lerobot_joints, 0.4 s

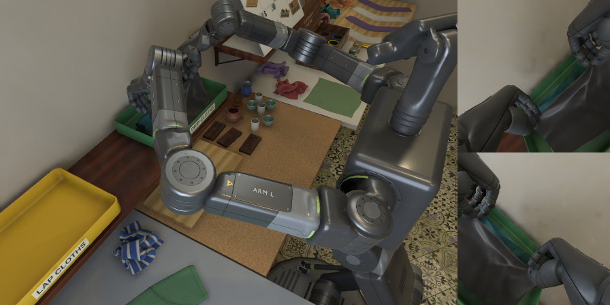R joints 91 23 -63 76 60 -85 38, 610 -89 452, 2 4 -100, 98 18 3, 0, tips 15 44 122, 21 57 125, 3 54 125, -12 50 122, -28 53 109. L joints 105 26 -86 75 77 -72 41, 612 92 452, 2 -3 -100, -98 20 -3, 0, tips 16 -43 123, 21 -56 125, 4 -55 124, -13 -51 122, -28 -53 109. Torso joints 375. Base. Camera 50 644 1047, 35 -60 -72, -87 -49 0
{"right_j1.pos": 91.3, "right_j2.pos": 22.5, "right_j3.pos": -63.3, "right_j4.pos": 75.7, "right_j5.pos": 60.4, "right_j6.pos": -85.1, "right_j7.pos": 37.6, "right_grip.pos": 0, "right_thumb_x.pos": 15.0, "right_thumb_y.pos": 43.8, "right_thumb_z.pos": 122.0, "right_index_x.pos": 21.0, "right_index_y.pos": 56.8, "right_index_z.pos": 124.8, "right_middle_x.pos": 3.5, "right_middle_y.pos": 53.7, "right_middle_z.pos": 124.8, "right_ring_x.pos": -12.4, "right_ring_y.pos": 50.3, "right_ring_z.pos": 121.7, "right_little_x.pos": -27.9, "right_little_y.pos": 52.9, "right_little_z.pos": 109.2, "left_j1.pos": 104.7, "left_j2.pos": 26.0, "left_j3.pos": -86.4, "left_j4.pos": 75.1, "left_j5.pos": 76.9, "left_j6.pos": -71.6, "left_j7.pos": 40.7, "left_grip.pos": 0, "left_thumb_x.pos": 15.9, "left_thumb_y.pos": -43.3, "left_thumb_z.pos": 122.5, "left_index_x.pos": 20.8, "left_index_y.pos": -56.1, "left_index_z.pos": 125.4, "left_middle_x.pos": 4.3, "left_middle_y.pos": -54.6, "left_middle_z.pos": 124.1, "left_ring_x.pos": -12.6, "left_ring_y.pos": -50.9, "left_ring_z.pos": 121.6, "left_little_x.pos": -28.0, "left_little_y.pos": -52.9, "left_little_z.pos": 109.2, "t1.pos": 375.1, "forward.pos": 0.0, "left.pos": 0.0, "turn_left.pos": 0.0}

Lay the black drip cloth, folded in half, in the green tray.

{"right_j1.pos": 90.2, "right_j2.pos": 19.9, "right_j3.pos": -64.0, "right_j4.pos": 68.7, "right_j5.pos": 59.9, "right_j6.pos": -82.4, "right_j7.pos": 33.8, "right_grip.pos": 0, "right_thumb_x.pos": 16.5, "right_thumb_y.pos": 53.8, "right_thumb_z.pos": 117.9, "right_index_x.pos": 20.4, "right_index_y.pos": 49.1, "right_index_z.pos": 121.8, "right_middle_x.pos": 3.9, "right_middle_y.pos": 50.7, "right_middle_z.pos": 123.6, "right_ring_x.pos": -12.4, "right_ring_y.pos": 50.3, "right_ring_z.pos": 121.7, "right_little_x.pos": -27.8, "right_little_y.pos": 52.8, "right_little_z.pos": 109.2, "left_j1.pos": 102.4, "left_j2.pos": 22.8, "left_j3.pos": -86.6, "left_j4.pos": 67.9, "left_j5.pos": 76.9, "left_j6.pos": -70.1, "left_j7.pos": 36.7, "left_grip.pos": 0, "left_thumb_x.pos": 17.0, "left_thumb_y.pos": -55.2, "left_thumb_z.pos": 117.5, "left_index_x.pos": 20.4, "left_index_y.pos": -47.3, "left_index_z.pos": 122.1, "left_middle_x.pos": 4.4, "left_middle_y.pos": -53.4, "left_middle_z.pos": 123.6, "left_ring_x.pos": -12.7, "left_ring_y.pos": -51.8, "left_ring_z.pos": 121.6, "left_little_x.pos": -28.0, "left_little_y.pos": -52.9, "left_little_z.pos": 109.2, "t1.pos": 375.1, "forward.pos": 0.1, "left.pos": 0.1, "turn_left.pos": 0.0}
